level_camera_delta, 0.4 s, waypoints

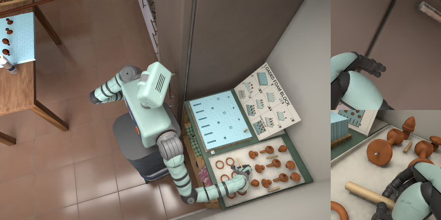R 435 1371 233, -12 88 45, 96 0 27, 3, tips 15 27 90, 15 47 92, 6 37 55. L -228 1523 849, 3 94 33, -92 16 -35, 81, tips 13 10 103, 18 -89 104, 3 -90 105. Base. Camera 2216, -3 91 42, 100 3 0

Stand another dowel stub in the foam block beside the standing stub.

R500497501500500500497t500503499i500498499m500500501 L500500500500500500500 B500500500
